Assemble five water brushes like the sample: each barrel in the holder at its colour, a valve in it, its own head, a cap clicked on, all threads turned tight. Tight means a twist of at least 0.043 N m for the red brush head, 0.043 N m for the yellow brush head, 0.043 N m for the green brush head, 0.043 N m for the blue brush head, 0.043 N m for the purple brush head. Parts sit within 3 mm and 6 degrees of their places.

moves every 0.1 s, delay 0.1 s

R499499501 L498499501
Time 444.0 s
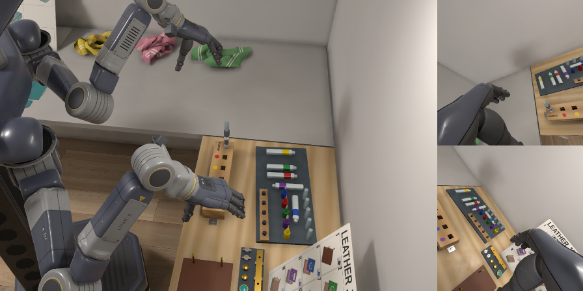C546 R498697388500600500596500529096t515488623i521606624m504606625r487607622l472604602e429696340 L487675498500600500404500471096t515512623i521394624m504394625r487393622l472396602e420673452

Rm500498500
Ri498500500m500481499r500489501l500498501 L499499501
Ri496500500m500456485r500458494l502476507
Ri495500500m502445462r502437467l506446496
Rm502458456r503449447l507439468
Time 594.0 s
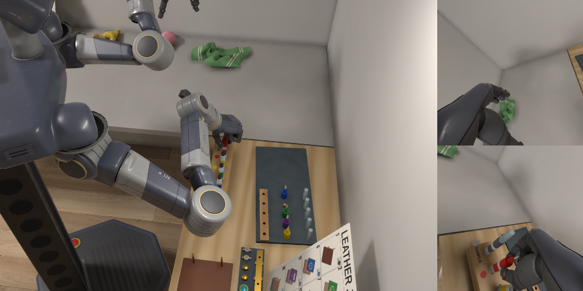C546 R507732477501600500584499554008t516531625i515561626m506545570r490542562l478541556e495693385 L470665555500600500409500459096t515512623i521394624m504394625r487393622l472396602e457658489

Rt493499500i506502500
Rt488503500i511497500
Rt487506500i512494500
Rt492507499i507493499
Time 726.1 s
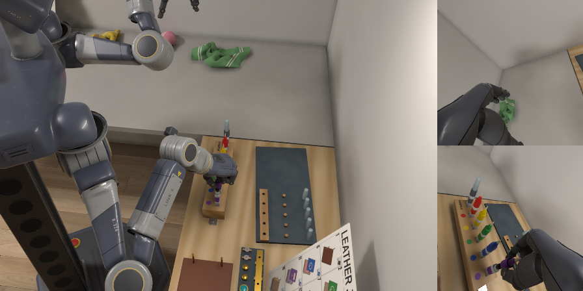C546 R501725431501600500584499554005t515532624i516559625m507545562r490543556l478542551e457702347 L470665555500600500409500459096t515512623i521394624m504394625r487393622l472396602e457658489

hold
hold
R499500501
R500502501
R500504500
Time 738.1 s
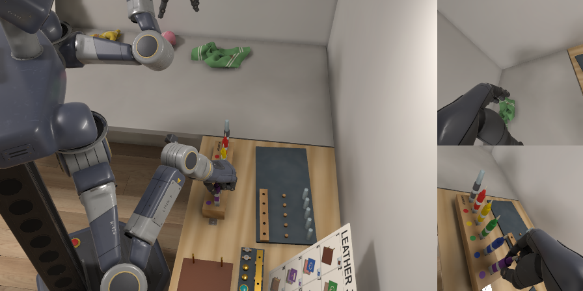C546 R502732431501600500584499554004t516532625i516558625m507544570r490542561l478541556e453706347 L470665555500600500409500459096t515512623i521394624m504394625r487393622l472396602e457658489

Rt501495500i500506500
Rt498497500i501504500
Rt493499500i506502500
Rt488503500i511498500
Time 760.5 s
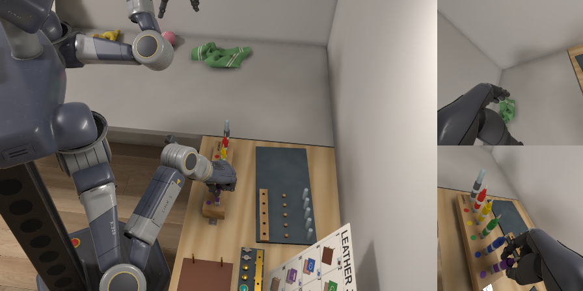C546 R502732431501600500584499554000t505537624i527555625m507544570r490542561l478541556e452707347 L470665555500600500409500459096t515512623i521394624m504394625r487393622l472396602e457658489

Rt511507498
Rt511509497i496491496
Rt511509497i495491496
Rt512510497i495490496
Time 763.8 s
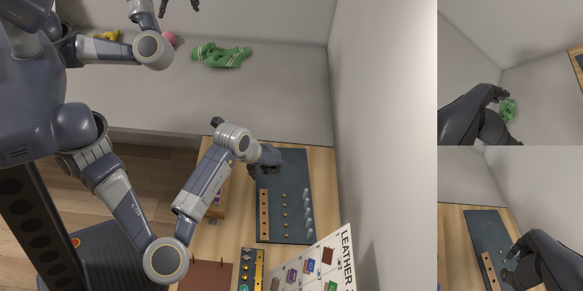C546 R533722437500600499582501557009t515529624i515564625m506543574r490540567l479539559e475696356 L470665555500600500409500459096t515512623i521394624m504394625r487393622l472396602e457658489

R547522509500498499500e518501521
R546523508
R545524508500499499500
R543524507500499499500
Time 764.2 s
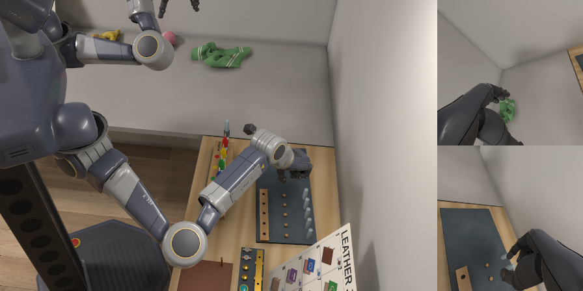C546 R554732441499600500581501559009t515530625i515564625m506543574r490540567l479539559e483696365 L470665555500600500409500459096t515512623i521394624m504394625r487393622l472396602e457658489

R534520506500499499500
R524514504
R512508502
R503503500
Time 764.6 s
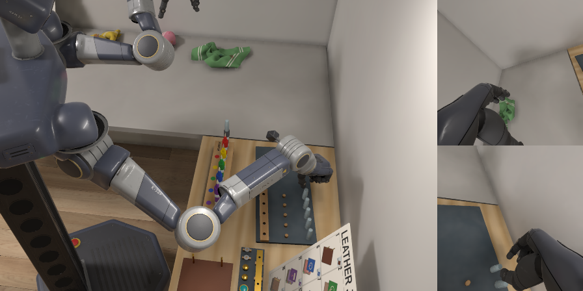C546 R568739443499600500580501560009t515530625i515564625m506543574r490540567l479539559e489696375 L470665555500600500409500459096t515512623i521394624m504394625r487393622l472396602e457658488

hold
hold
R497507500
R496515499e497505499
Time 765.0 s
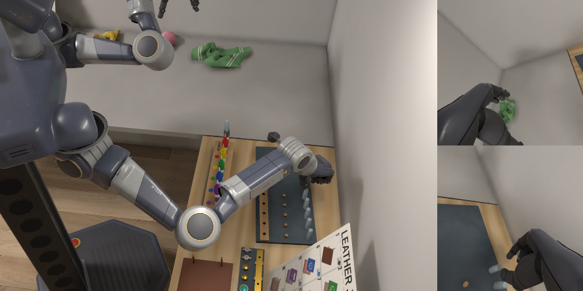C546 R568740443500600500580500560009t515530625i515564625m506543574r490540567l479539559e489697376 L470665555500600500409500459096t515512623i521394624m504394625r487393622l472396602e457658489

R496519499
R498518500
R499514501
R499509501
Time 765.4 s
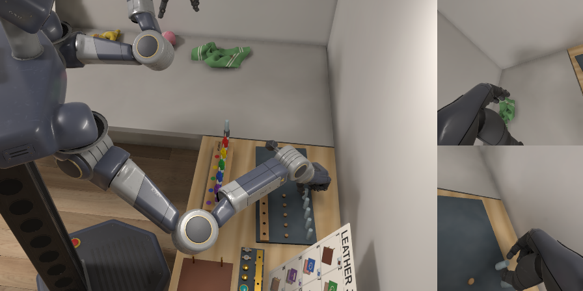C546 R567748443500600500580500560009t515530625i515564625m506543574r490540567l479539559e488700375 L470665555500600500409500459096t515512623i521394624m504394625r487393622l472396602e457658489

hold
R498500500
Rt500505500i500497500
Rt500506500i500496500
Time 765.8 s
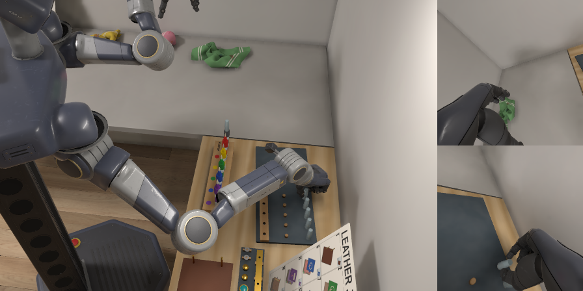C546 R567750443500600500580500560009t515530625i515564625m506543574r490540567l479539559e487701376 L470665555500600500409500459096t515512623i521394624m504394625r487393622l472396602e457658489

Rt500506500i500496500
Rt500505500i501495500
Rt500501500i500499500r500500499
Rt501505498i501495498
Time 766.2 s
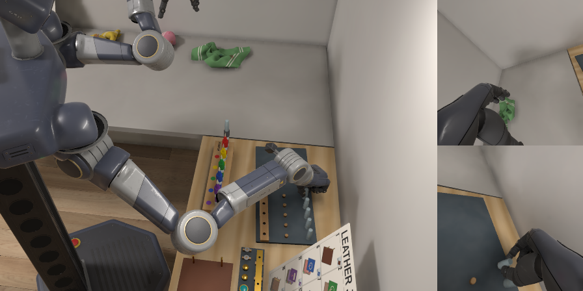C546 R567750443500600500580500560002t515535625i516561626m506543574r490540567l479539559e487701376 L470665555500600500409500459096t515512623i521394624m504394625r487393622l472396602e457658489

Rt501509497i501491497m500500497r500500497l501500498
Rt501512496i502489496r500500497
Rm500500497r500500497l501500497
Rt501512496m500500497r500500497
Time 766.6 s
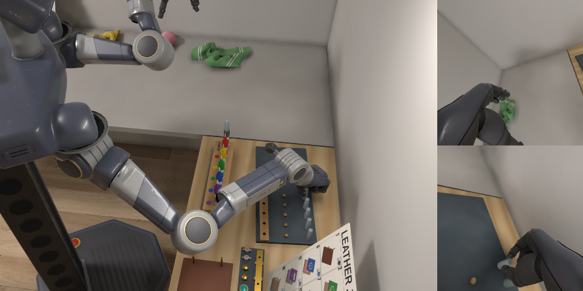C546 R567750443500600500580500560000t515536624i516559625m506544571r490540564l479539558e487701376 L470665555500600500409500459096t515512623i521394624m504394625r487393622l472396602e457658489

Rm500500497r500500497l501500497
Rm500500497r500500497
hold
Rm500500497r500501497l500500498
R499494500
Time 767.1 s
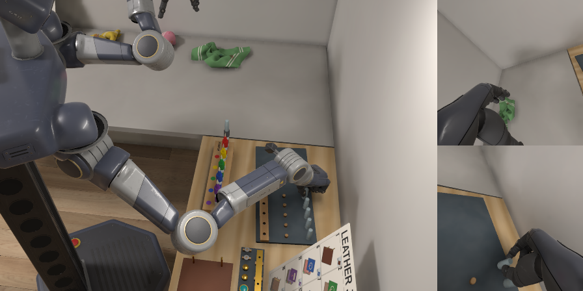C546 R567750443500600500580500560000t515536624i516560625m506544568r490540560l480539554e487701376 L470665555500600500409500459096t515512623i521394624m504394625r487393622l472396602e457658489

R498487501
R492480505m500500497r499501498l500501499
R484475510
R474472517500501500500e502490494
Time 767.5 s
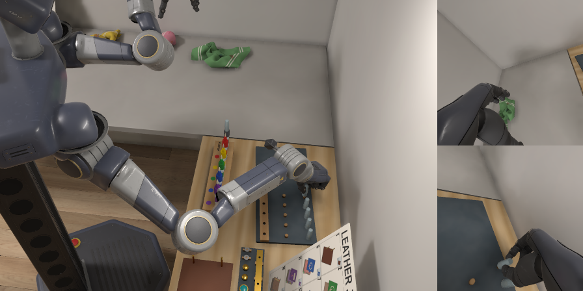C546 R566745444500600500580500560000t515537624i516560625m506544565r490541558l479539553e488700375 L470665555500600500409500459096t515512623i521394624m504394625r487393622l472396602e457658489

R467471522m500501499r500501499l500501499
R463472524500501500500
R461473524500501500500
R461474524500502501500
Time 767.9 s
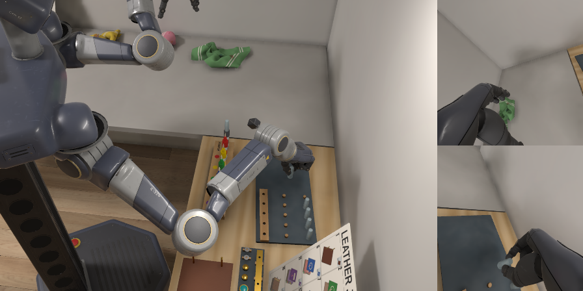C546 R553733452500600500581500559001t515537624i516560625m507545563r490542556l478541551e488696373 L470665555500600500409500459096t515512623i521394624m504394625r487393622l472396602e457658489

R461475524e508489507
R460476524500501500500e509488509
R459477524500501500500e510489512
R458478524500501501500e511490516
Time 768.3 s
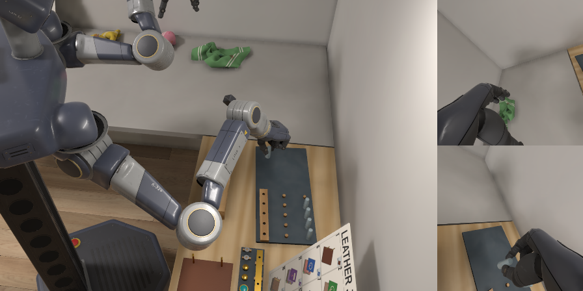C546 R536723462500600500582500557001t515537624i516560625m507545563r490542556l478541551e491693375 L470665555500600500409500459096t515512623i521394624m504394625r487393622l472396602e457658489

R457480523500501501500e512489520
R456483521499501500500
R457485519499501500500t502511497r500501499l500501500
R465489514500501500500
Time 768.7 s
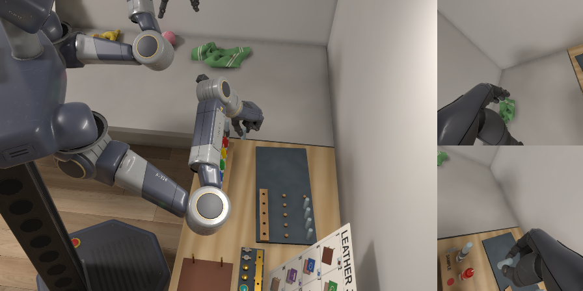C546 R518714472500600500583500555001t515537624i516560625m507545563r490542556l478541551e496688383 L470665555500600500409500459096t515512623i521394624m504394625r487393622l472396602e457658489

R476495509
R487498504
hold
hold
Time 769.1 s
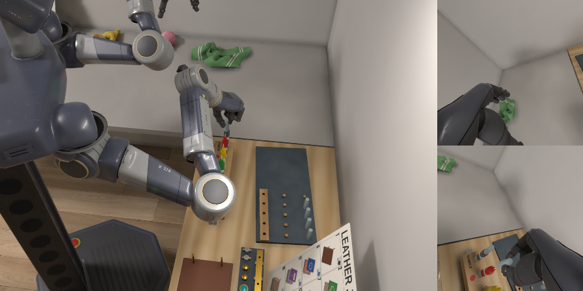C546 R507711477501600500584500554001t516536624i516560625m507545563r490543556l478542551e498687389 L470665555500600500409500459096t515512623i521394624m504394625r487393622l472396602e457658489

hold
hold
R498505500
R498511499t502510496i501491497
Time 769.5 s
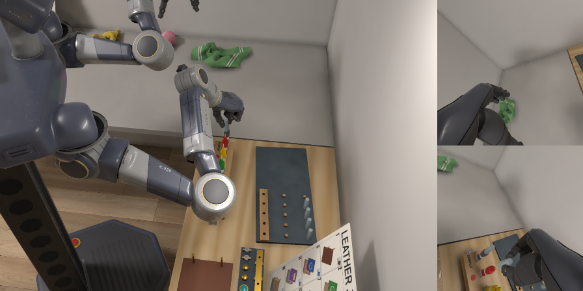C546 R507711477500600500584500554001t516537624i516560625m507545563r490543556l478542551e498686389 L470665555500600500409500459096t515512623i521394624m504394625r487393622l472396602e457658489

R499515499t502509497e497507495
R499516499e497505495
R499515500i501492498e497507497
R499512500
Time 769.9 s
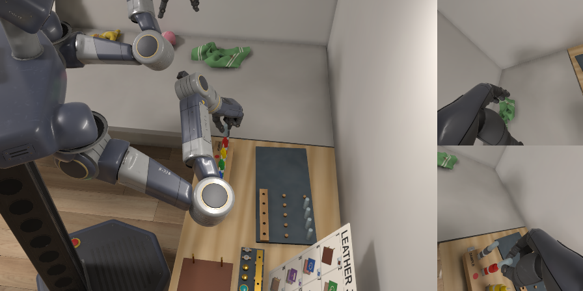C546 R507717476500600500584500555001t516536624i516560625m507545563r490543556l478542551e497689387 L470665555500600500409500459096t515512623i521394624m504394625r487393622l472396602e457658489

R499509500t501508498
R499507500t501506498i501493498
Rt500502499i500498499
R499501500t500499500i500501500
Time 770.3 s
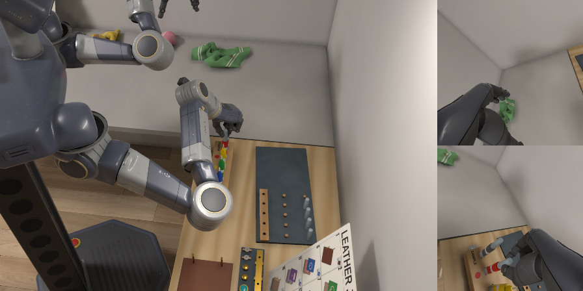C546 R507722476500600500584500555001t516537624i516560625m507545563r490543556l478542551e496692387 L470665555500600500409500459096t515512623i521394624m504394625r487393622l472396602e457658489

Rt500498500i500502500
Rt500497500i500503500
Rt500497500i500504500
Rt500497500i499503500m500500501r500500501
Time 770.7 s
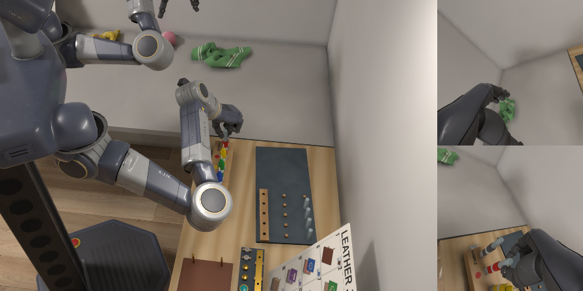C546 R507722476500600500584500554004t516534624i516562625m507545563r490543556l478542551e496692387 L470665555500600500409500459096t515512623i521394624m504394625r487393622l472396602e457658489

Rt500497500i499500500m500500502r500499502l500500503
R498498500t499497500m500499506r500498506l501498505
R499493500i500499500m500499504r500499504l501497504
R499488501t499504500i500496500m500499509r500499508l501498506
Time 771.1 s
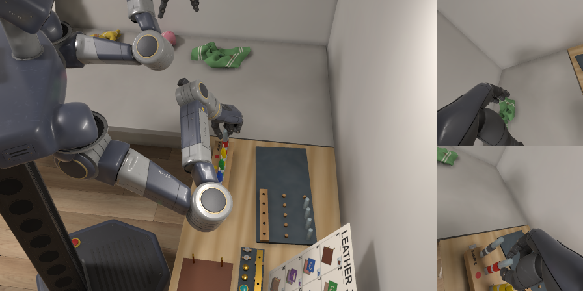C546 R507722476500600500584500554009t516531624i515565625m507545564r490542557l478542553e496692387 L470665555500600500409500459096t515512623i521394624m504394625r487393622l472396602e457658489

R499485501i501495500
R499486502t500505500i501495500
R499491501t500504500i501494500
Rt500504500i500495500
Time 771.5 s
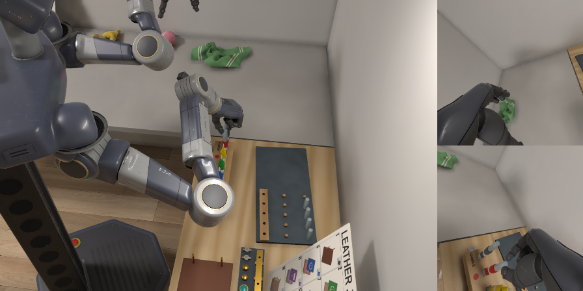C546 R507717477500600500584500554003t515534624i516560626m507543574r490541566l479539559e497690388 L470665555500600500409500459096t515512623i521394624m504394625r487393622l472396602e457658489

Rt500504500i501495500
Rt500504500i501494500
R499502500t500504500
R499505500t500504500
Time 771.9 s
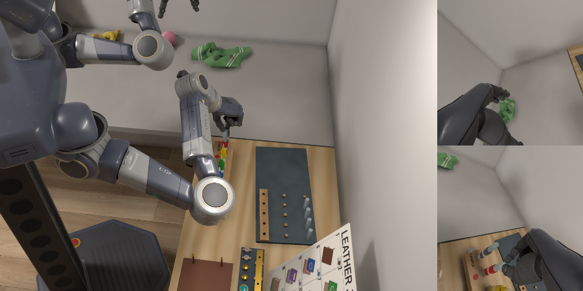C546 R507716477500600500584500554000t515539624i517554626m507543574r490541566l479539560e497689388 L470665555500600500409500459096t515512623i521394624m504394625r487393622l472396602e457658489

R499506500t500503499i500495499
R498507499500500501500t500508497i501491497m500500498r500500498l500500498
R498510499t501510496i502489496m500500497r500500497l501500497
R499512499t501510497i502491497m500500497
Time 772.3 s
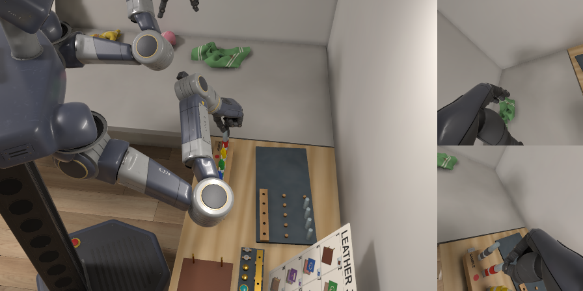C546 R507717477501600500584499555000t515540625i517551626m507543574r490541566l479539560e497690388 L469665555500600500409500459096t515512623i521394624m504394625r487393622l472396602e457658489

R499515498t501507499i501496499m500500497r500500497l501500497
R498517498i500497499m500500497r500500497l500501498e497505497
Rt500508498i500495498m500500499r500501498
R498517499
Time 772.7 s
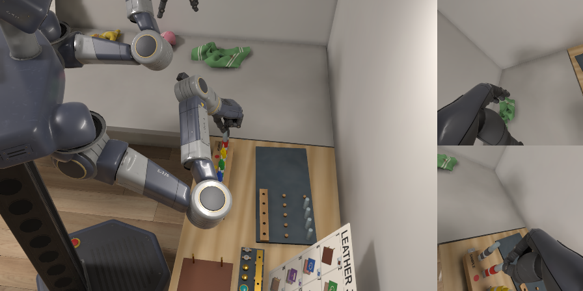C546 R507718477501600502584498554000t515540625i517551625m507543569r490540562l479539556e496691387 L469665555500600500409500459096t515512623i521394624m504394625r487393622l472396602e458658489

Rt501504499i500497499l500500501
Rt501502500i500499500m500500502r500500502l500499502
R499515498t501503500m500500503r500499503l500499503
R499509498t501508498i501494498
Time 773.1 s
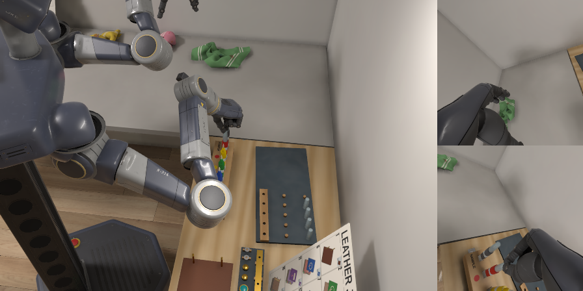C546 R507718477501600502584498555000t514540625i517551626m507543570r490541562l479539556e496690388 L469665555500600500409500459096t515512623i521394624m504394625r487393622l472396602e458658489

R499503499t502510497i502491497m500501500r499500500l501500500
R499501500t502505498i501496498m499500500r499500500
R500500499t501495499i499505500m500500501r500500501l500500501
R504497495t500489500i498512500m500500503r500500502
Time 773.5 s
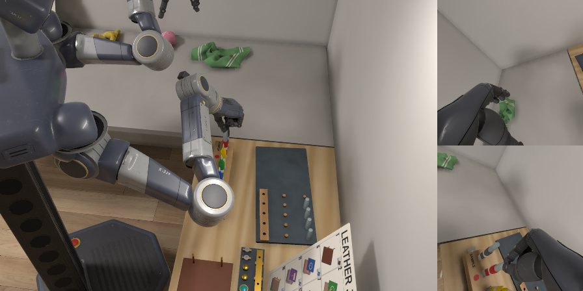C546 R507717477499600500584500555000t515541625i517552626m506544572r490540563l479539557e497690388 L470665555500600500409500459096t515512623i521394624m504394625r487393622l472396602e458658489

R511495490t500489500i498512500r500500502l500500502
R524501482i499509500e493500479
R535509475500499500500r500500501e488505471
R540514471e485510470
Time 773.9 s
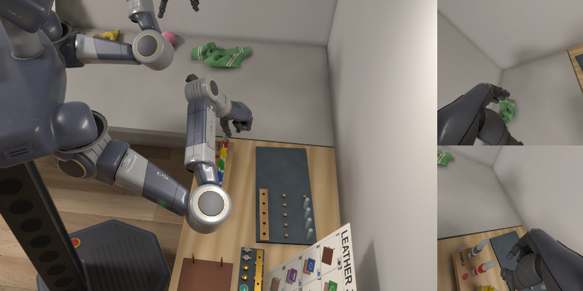C546 R515717471499600500584501555009t515530624i515564625m506544574r490540566l479539559e495690383 L470665555500600500409500459096t515512623i521394624m504394625r487393622l472396602e457658489

R540515470500499500500e485510475
R540516471500498499500e486508479
R540517472e488507483
R539517472500499500500e490507488
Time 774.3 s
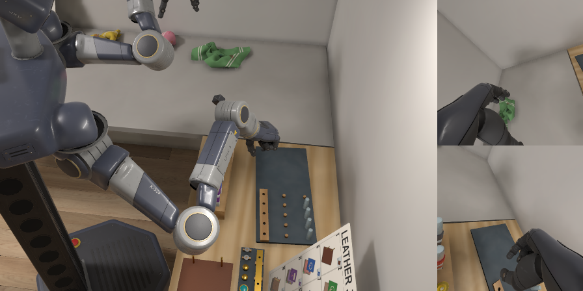C546 R533724459499600500582501557009t515530624i515564625m506544574r490540566l479539559e489693372 L470665555500600500409500459096t515512623i521394624m504394625r487393622l472396602e457658489

R539517472500499500500e492506492
R539517472500498499500e495504495
R539518472e497504498
R539517472500499499500e500503502
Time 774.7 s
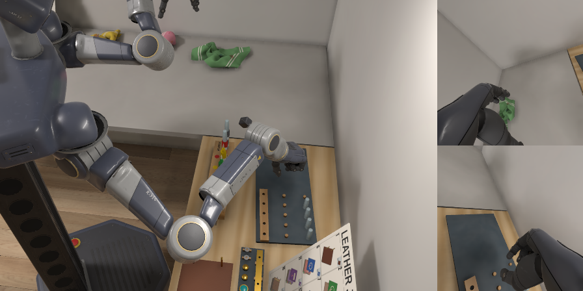C546 R551732446499600500581501559009t515530624i515564625m506544574r490540566l479539559e485695368 L470665555500600500409500459096t515512623i521394624m504394625r487393622l472396602e457658489

R537516473e502502505
R529513479500499500500e503501506
R519509486e504500506
R509504494
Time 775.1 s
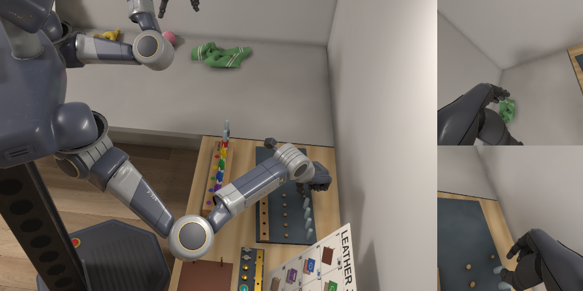C546 R566739436499600500580501560009t515530624i515564625m506544574r490540566l479539559e486696369 L470665555500600500409500459096t515512623i521394624m504394625r487393622l472396602e457658488

R502500498500500499500
hold
hold
R498500501
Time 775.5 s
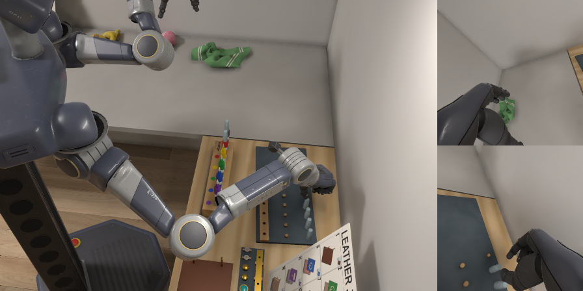C546 R567740434499600500580500560009t515530624i515564625m506544574r490540566l479539559e486696370 L470665555500600500409500459096t515512623i521394624m504394625r487393622l472396602e457658489

R497507501
R496514501500500499500
R497518501
R498518500
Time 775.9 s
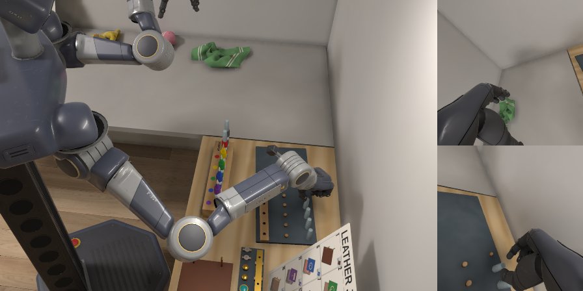C546 R567744435500600500580500560009t515530624i515564625m506544574r490540566l479539559e485698370 L470665555500600500409500459096t515512623i521394624m504394625r487393622l472396602e457658489

R498514501
R499509501
hold
R499500500
